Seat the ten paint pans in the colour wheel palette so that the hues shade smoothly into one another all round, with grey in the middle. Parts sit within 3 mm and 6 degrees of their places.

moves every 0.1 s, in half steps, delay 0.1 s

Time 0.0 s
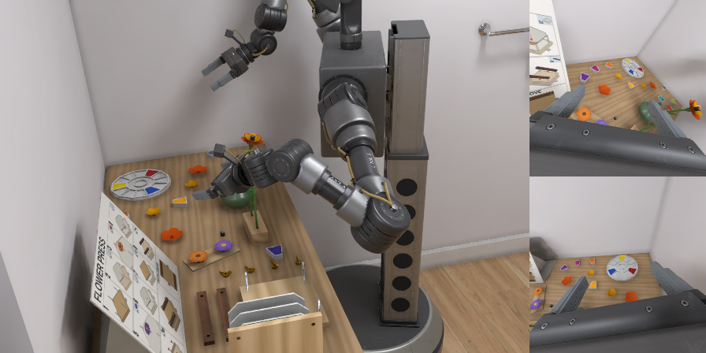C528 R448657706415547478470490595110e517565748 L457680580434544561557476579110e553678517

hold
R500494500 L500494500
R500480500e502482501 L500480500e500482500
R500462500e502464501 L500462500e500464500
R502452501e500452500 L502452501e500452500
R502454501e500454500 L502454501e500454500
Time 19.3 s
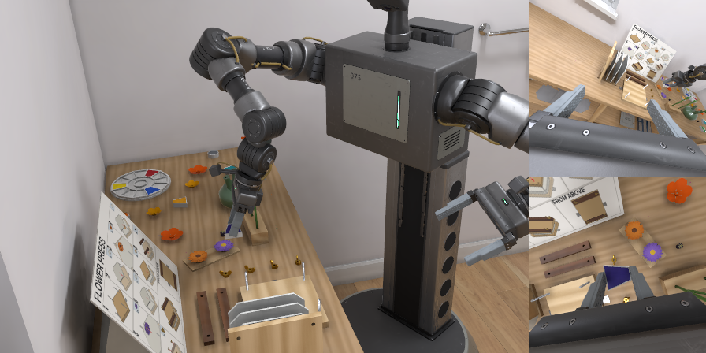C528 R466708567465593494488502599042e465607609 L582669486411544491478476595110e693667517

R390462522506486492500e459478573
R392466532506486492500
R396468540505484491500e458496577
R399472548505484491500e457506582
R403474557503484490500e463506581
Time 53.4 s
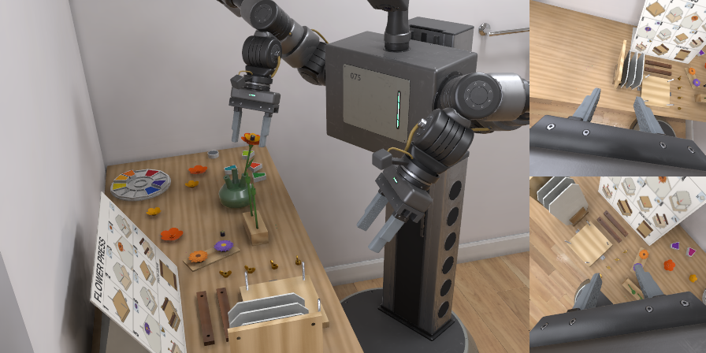C528 R483653573478592468407490535059e471569647 L538652466443582492486500599059e638599484

B500500477
R497500503 B500500471
L499500502 B500500466
B500500461
B500500456
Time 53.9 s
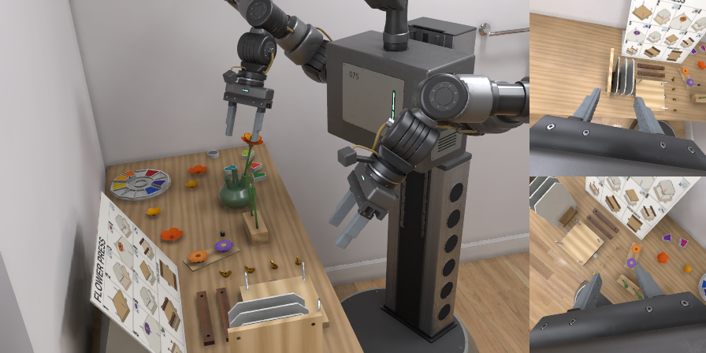C528 R478653584475592470411490544059e473569658 L523652472443582498495500600059e624599480

L499500502 B500500451
B500500447
L499498502 B500500441
L499498502 B500500437
R500500503 B500500434
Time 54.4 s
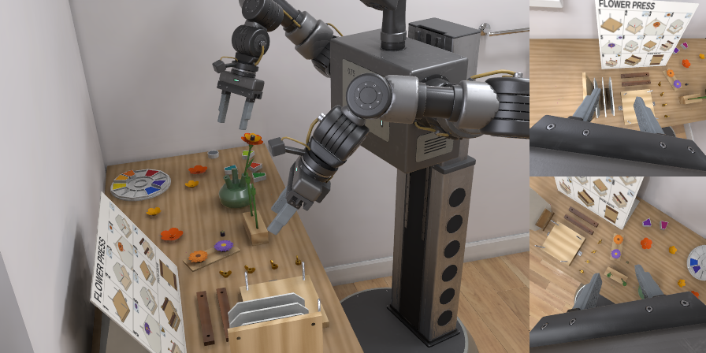C528 R472653605470592475420490560059e480569680 L494652487443582508514500599059e595599476

B500500431
B499500426
L499500502 B499500424
B500500422
B500500418
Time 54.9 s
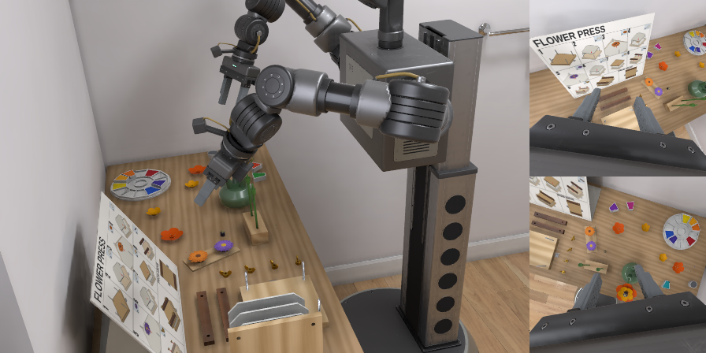C528 R470653638465592484439490579059e497569707 L460652518447582523540500592059e555599481

R499500502 B500500417
B500500415
B500500414
B500500413
L502498501 B500500413
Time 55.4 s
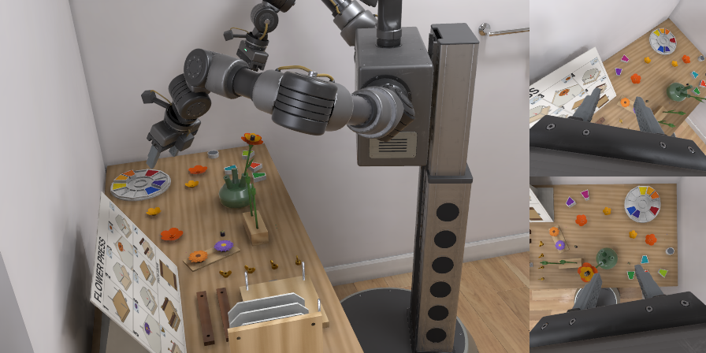C528 R478653675462592496466490594059e526569732 L431652564457582538566500575059e510599499

B500500413
B500500414
B500500415
B500500414
B499500416
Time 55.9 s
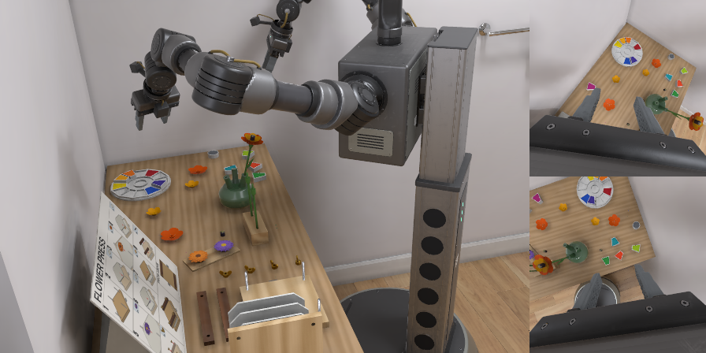C528 R497653708462592508498490600059e561569747 L418652618471582550586500550059e473599531

B499500420
B500500421
B500500423
B500500427
L501500498 B500500431
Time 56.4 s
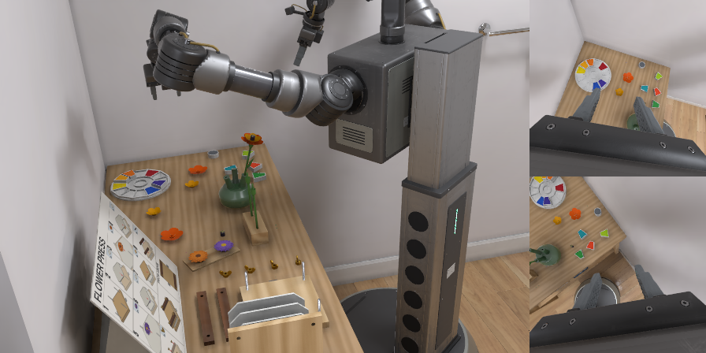C528 R522653730466592518525490596059e598569750 L422652665486582556597500525059e449598571

B500500434
B500500437
B500500442
B500500448
L498500499 B500500452
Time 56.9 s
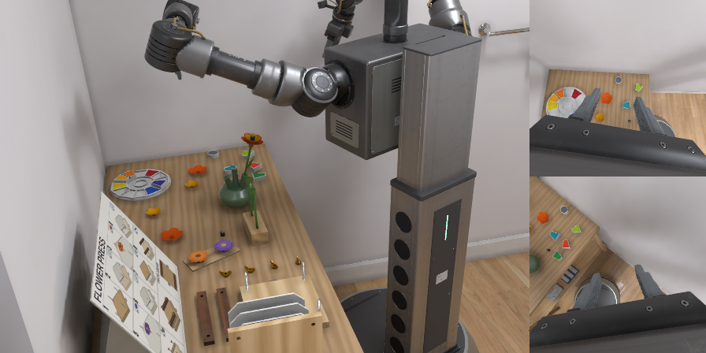C528 R549653744471592526548490587059e626569745 L436652705500582557600500500059e438599606

B500500456
B500500461
R498500499 B500500467
L500498497 B500500473
B500500479
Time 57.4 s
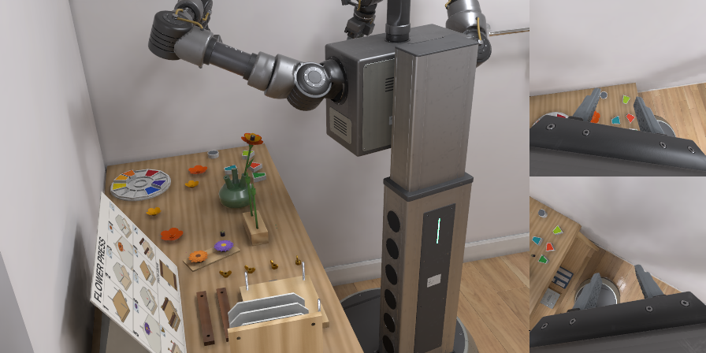C528 R570653749476592531562490578059e644569738 L451652731510582556598500483059e437599630

B500500484
R498498499 L497500497 B500500490
L498500499
hold
hold
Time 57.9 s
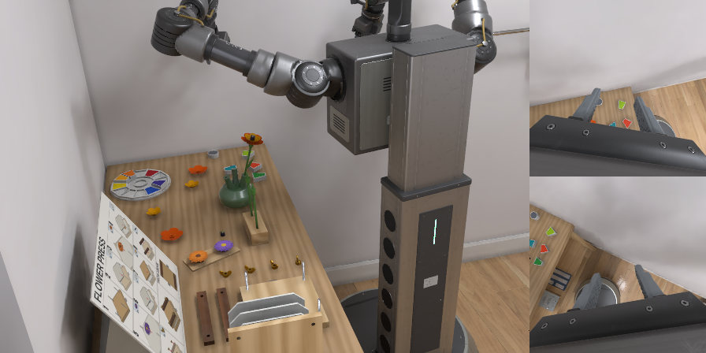C528 R576653750478592532566490574059e649569735 L456652738513582556597500477059e437599638

L494500492500492500500
L486498483500484500500
L474498465500472500500
L466498450500464500500
L456500437502458501500
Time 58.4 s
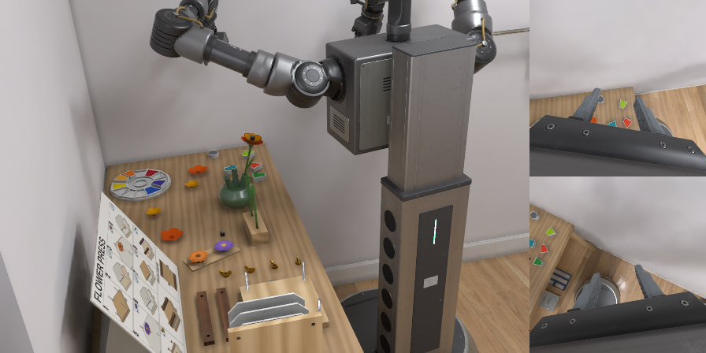C528 R576653750478592532566490574059e649569735 L454652735508582557599500487059e436599634

L454500430502458501500
L453500429500458500500
L453500429500460500500
L454500430500460500500e500506450
L454500427500458500500e506496453
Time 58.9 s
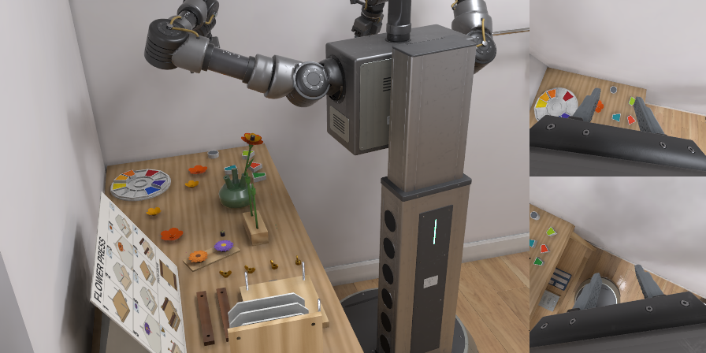C528 R576653750478592532566490574059e649569735 L442652718487581557598500522059e434603621

L452498426500458500500e509490452
R503500500 L452498426499458502500e510488454
L452500426499458502500e512488458
L452500426499458502500e513486459
L454500425500458500500e517482462
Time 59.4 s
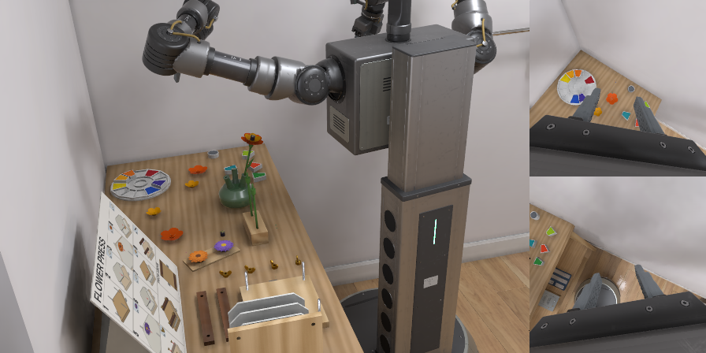C528 R576653750478592532566490574059e649569735 L431652700468581550584499554059e436602609

L454500425500458500500e518478460
L454500425499458502500e521474463
L455500423499458502500e524470465
L455504423499458502500e525468467
L453514422499458502500e529464469
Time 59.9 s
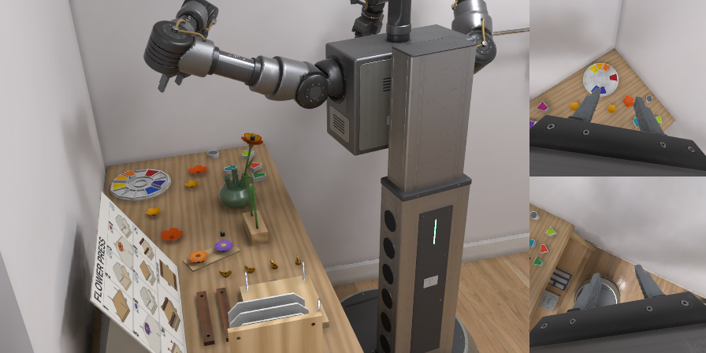C528 R576653750478592532566490574059e649569735 L421652684454581538563499577059e440598599

L453532422499458502500e529462475
L455550423499458502500e528458485
L458568423499458502500e523460498
L458582423499458502500e511474509
L458592423500458500500e500488518
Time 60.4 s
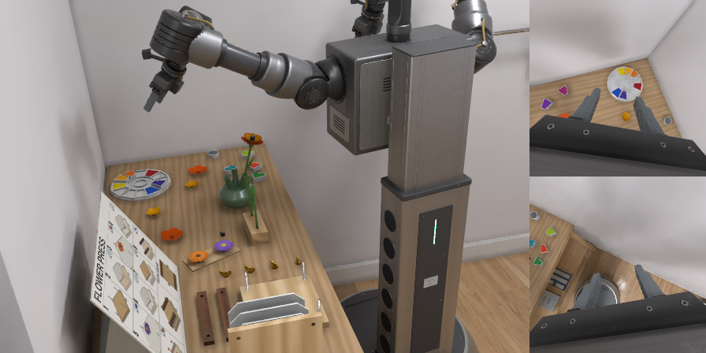C528 R576653750478592532566490574059e649569735 L409661663443580517529500596059e446589594

L458594423502458501500e487510518
L458594420500458503500
L459592421499458502500
L461594423500458500500
L461594423500458500500
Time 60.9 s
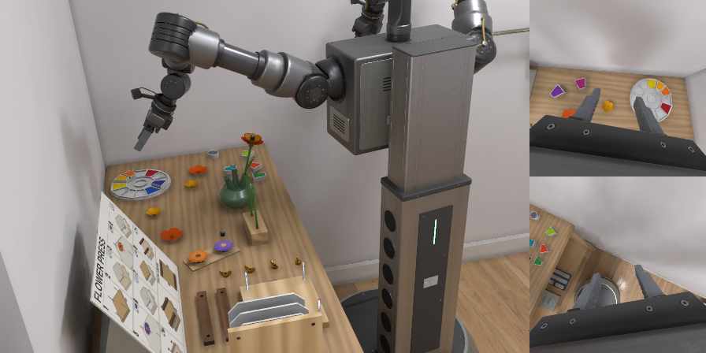C528 R576653750478592532566490574059e649569735 L398684644440580496494500600059e443593598

L461594425499460502500
L461594423499460502500
L462592424499460502500
L464592425499458502500
L465594426500458500500
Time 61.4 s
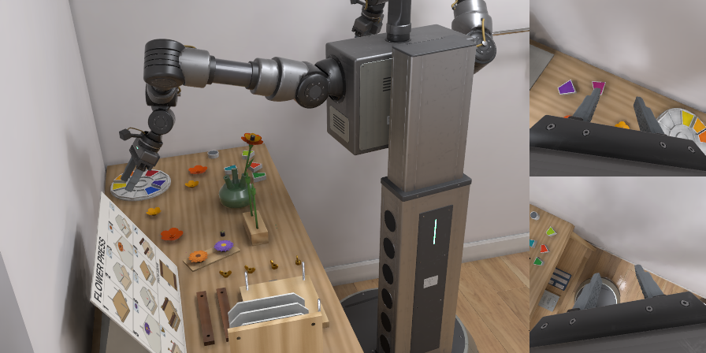C528 R576653750478592532566490574059e649569735 L388707625444579476460500592059e435610599

L467592430500460500500
L474580444499462502500
L482568459499464502500
L492548478500474500500
L499530492500486500500
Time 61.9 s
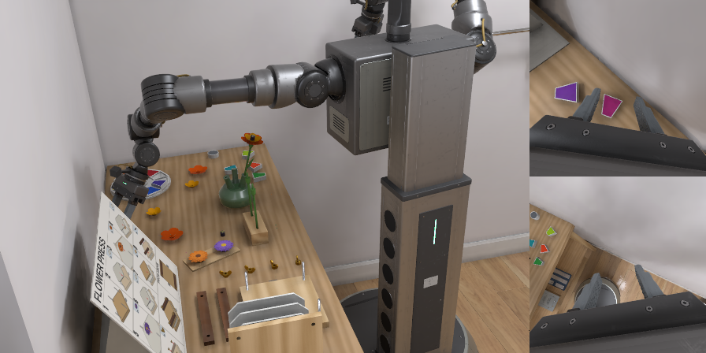C528 R576653750478592532566490574059e649569735 L381726611454579459434500575059e432632599

L501512498
L502504501
hold
hold
hold
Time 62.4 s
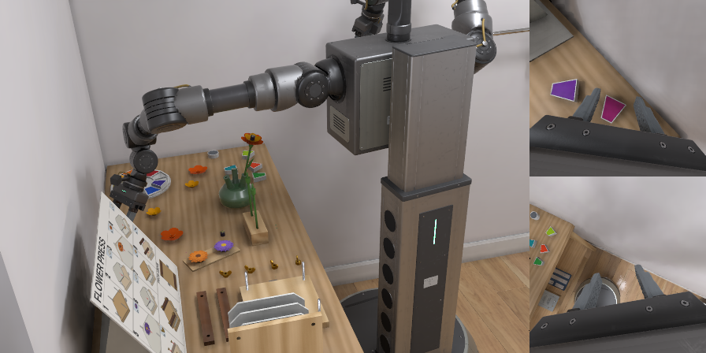C528 R576653750478592532566490574059e649569735 L381732609458579455427500569059e432638599

L503506503
L505514504
L503522503
L500524500
L500522500
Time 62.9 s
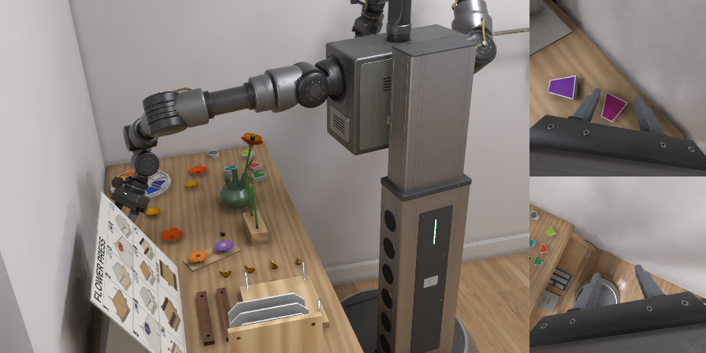C528 R576653750478592532566490574059e649569735 L381735609458579455427500569059e432641599

L500516500
hold
hold
hold
L500500500500500500473
hold
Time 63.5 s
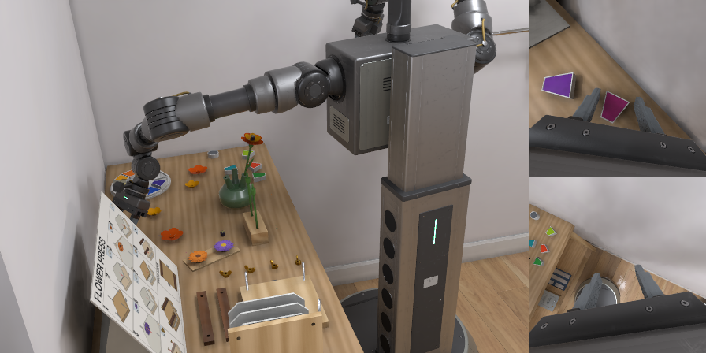C528 R576653750478592532566490574059e649569735 L381738609458579455427500569059e432644599

hold
hold
hold
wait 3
L498484499
L496466499500502500500
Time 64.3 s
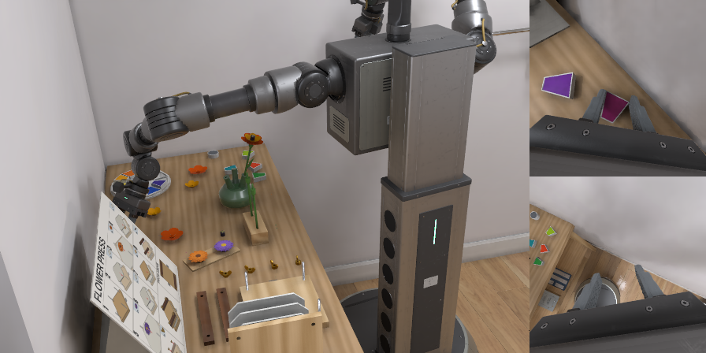C528 R576653750478592532566490574059e649569735 L381738609458579455427500569042e432644599

L495444503500512500500
L498432509500524500500
L502436520499534502500
L504452532499540502500
L505474544500542500500
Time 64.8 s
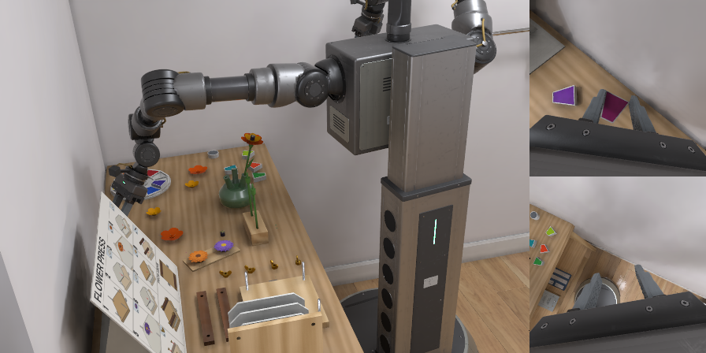C528 R576653750478592532566490574059e649569735 L381725612450578463440500580042e432627599

L502490551500542500500
L502498554502542501500
L505500554502542501500
L506498555502544501500
L509498555500544503500
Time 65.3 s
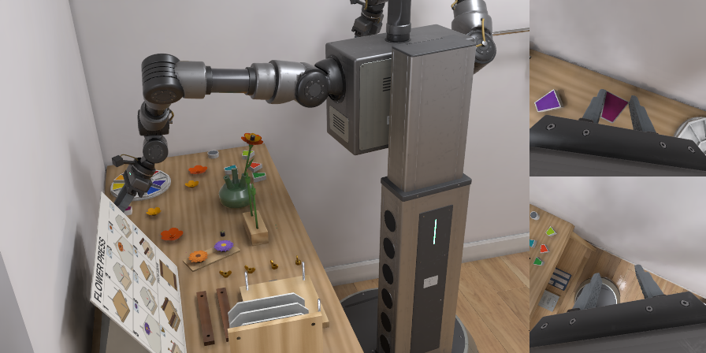C528 R576653750478592532566490574059e649569735 L381722624439578483472500596042e433618600

L506498555500542503500
L506500555502542501500
L508500556502542501500
L509500555502544501500
L509498555502544501500
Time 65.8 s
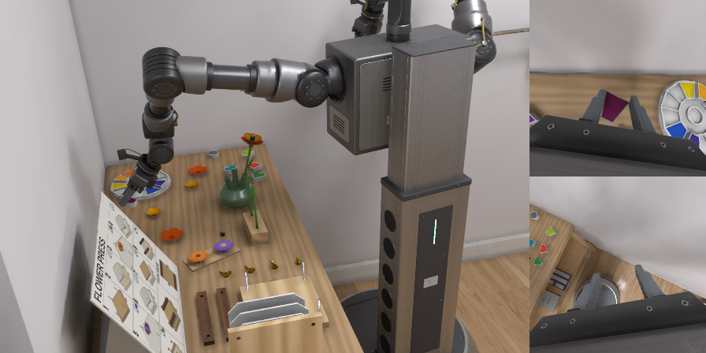C528 R576653750478592532566490574059e649569735 L383722638436577505508499600042e434614600

L509498555502542501500
L509498555502542501500
L512500554502542501500
L512500554502544501500
L512500554502542501500
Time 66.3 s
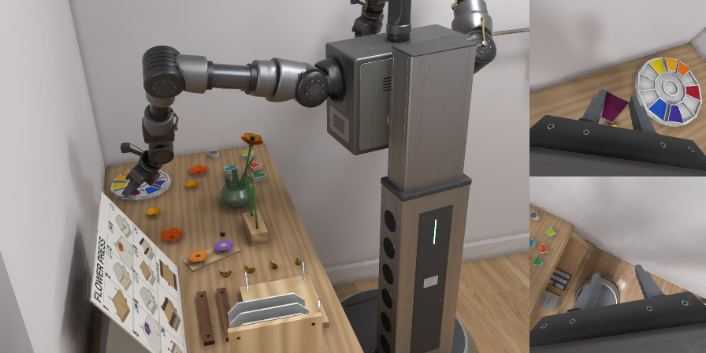C528 R576653750478592532566490574059e649569735 L385722651441576528543499590042e434613599

L512500552502542501500
L512498552503542500500
L513498553503544500500
L513498553502542501500
L513500553502542501500
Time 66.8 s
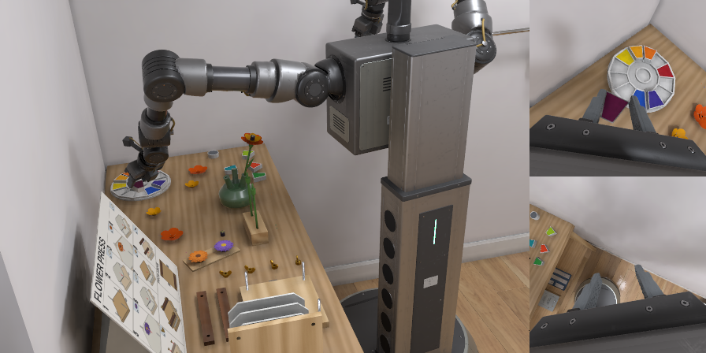C528 R576653750478592532566490574059e649569735 L388722664455575549572498569042e434616599

L513500553500542500500
L514498551501542498500
L516498550503542500500
L516498550503542500500
L516500550502542501500
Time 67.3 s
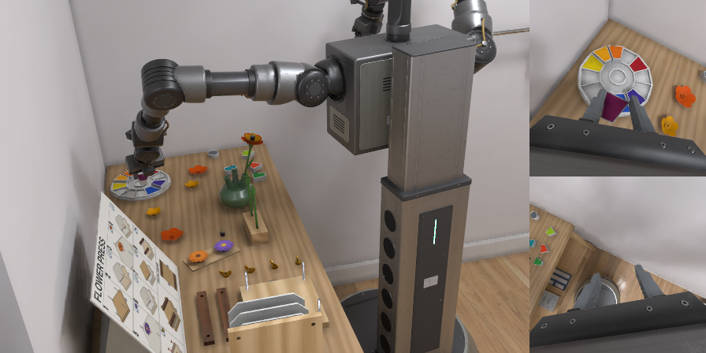C528 R576653750478592532566490574059e649569735 L392722677475574562592498539042e433621600

L514500551500544500500
L516500550500544500500
L514498548501542498500
L512498544503540500500
L511498540503536500500
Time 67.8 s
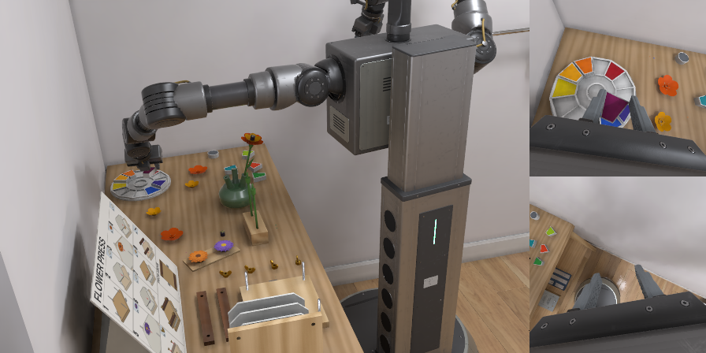C528 R576653750478592532566490574059e649569735 L395722689499574567600498504042e431635600

L513500537501534498500
L516500540498536499500
L518502541500536500500
L516502540500536500500
L514510536500536500500
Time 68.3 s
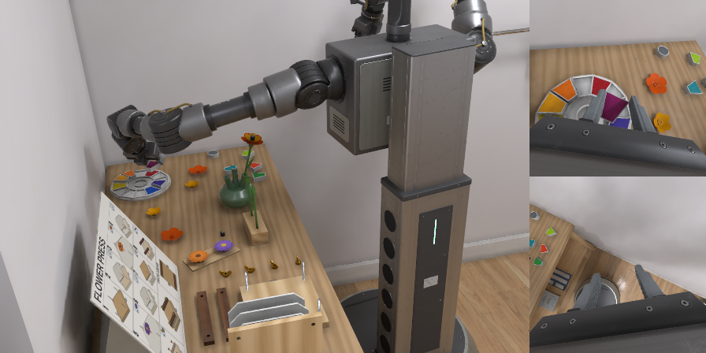C528 R576653750478592532566490574059e649569735 L398723698519572566597498474042e431657610

L514514536498536499500
L517522530500532497500
L512520520500524500500
L503516513500518503500
L498514506500518503500
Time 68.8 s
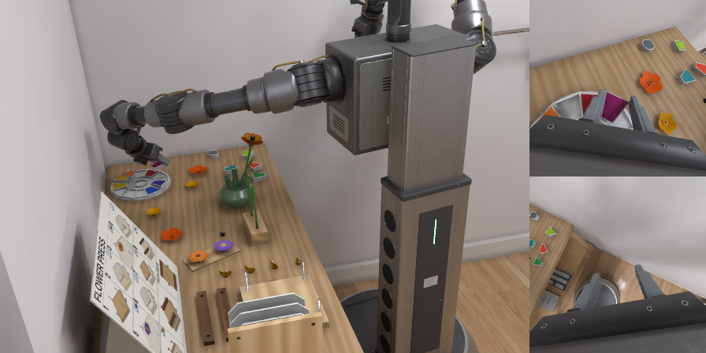C528 R576653750478592532566490574059e649569735 L401727706537572559587497451042e432656641

R500498497 L497514500499516502500
L500516497499512502500
L500514497
L501508498500502500500
hold
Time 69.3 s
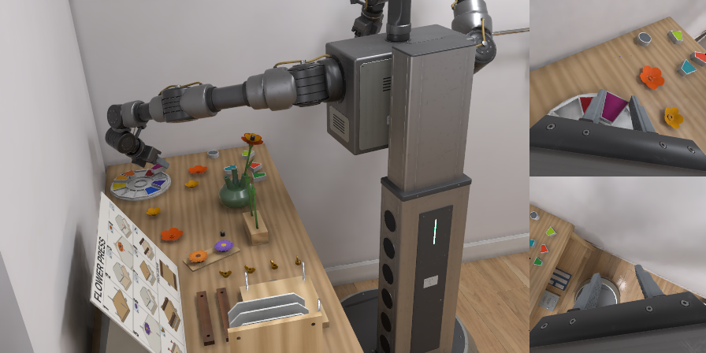C528 R576653750478592532566490574059e649569735 L401730706541572556582498442042e433655650

L502500501
hold
L502502501
L500508497501500498500e498504493
L501514496503500497500e499510492
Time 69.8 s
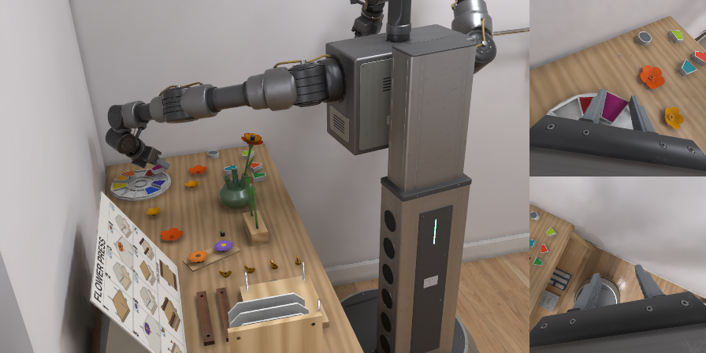C528 R576653750478592532566490574059e649569735 L401730706542572555582497442042e434655651

L500516494e499510492
L500514497e499508492
L498512499e499506492
L500510500e498504493
L498506499499500502500e496498492
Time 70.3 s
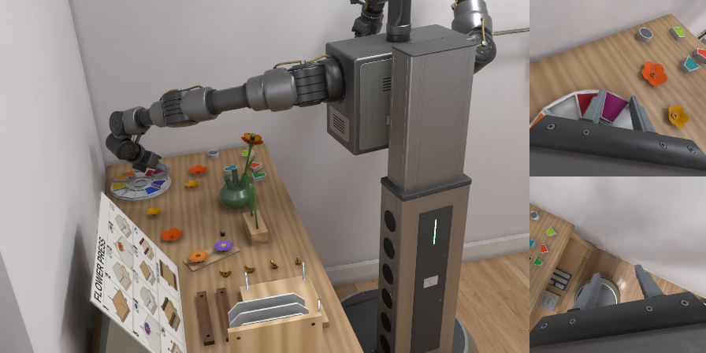C528 R576653750478592532566490574059e649569735 L401734706543571556581497442042e433657649

L495504496496500505500e499494489
L495506496494500508500e493488484
L500508497491500511500
L501508498490500512500
L501508498491500511500
